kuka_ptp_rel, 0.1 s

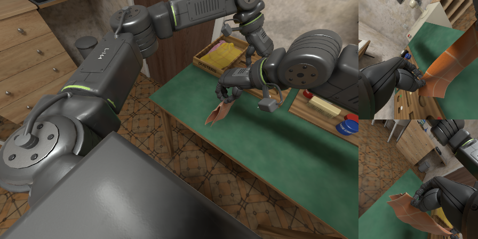R joints 94 23 -84 112 87 -57 5, 413 86 966, 11 2 -99, 9 100 3, 0, tips 17 33 104, 18 45 102, 4 40 100, -10 50 102, -23 52 92. L joints 92 29 -82 71 115 -72 -58, 592 70 968, 13 -1 -99, 9 100 0, 0, tips 17 -34 104, 19 -47 104, 3 -40 101, -10 -51 102, -23 -54 92. Torso joints 626. Base. Head 34 57. Camera 112 40 1282, 44 31 -84, 57 -82 0

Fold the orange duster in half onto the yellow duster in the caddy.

R: PTP_REL {A1 0.01, A2 0.00, A3 0.02, A4 -0.04, A5 0.05, A6 -0.02, A7 -0.05}
R: GRIP(0.5)
